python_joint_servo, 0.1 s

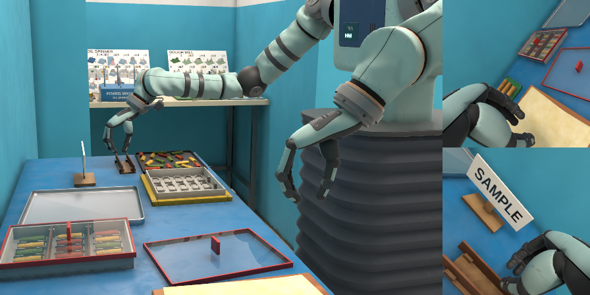R joints 29 34 -9 72 54 -68 21, 573 -361 855, 0 0 -100, 100 6 0, 12, tips 13 27 105, 18 52 105, 3 52 105. L joints 14 103 -41 117 71 -26 42, 387 429 965, 0 0 -100, -98 17 0, 22, tips 13 -22 105, 17 -56 105, 3 -57 105. Torso joints 324. Base. Camera 673 1021 1166, -26 -94 -22, -96 26 2
right.servo_j([0.502, 0.596, -0.157, 1.254, 0.938, -1.181, 0.361])
right.gripper.move(0.012)
right.move_thumb(0.013, 0.027, 0.105)
right.move_index(0.018, 0.052, 0.105)
right.move_middle(0.003, 0.052, 0.105)
left.servo_j([0.245, 1.799, -0.720, 2.041, 1.240, -0.462, 0.729])
left.gripper.move(0.022)
left.move_thumb(0.013, -0.022, 0.105)
left.move_index(0.017, -0.056, 0.105)
left.move_middle(0.003, -0.057, 0.105)
torso.move(0.324)
base.move(0.000, 0.000, 0.000)

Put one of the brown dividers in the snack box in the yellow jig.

right.servo_j([0.504, 0.582, -0.164, 1.222, 0.914, -1.147, 0.353])
right.move_index(0.018, 0.051, 0.106)
right.move_middle(0.003, 0.051, 0.106)
left.servo_j([0.247, 1.793, -0.721, 2.038, 1.241, -0.466, 0.726])
left.move_index(0.017, -0.056, 0.106)
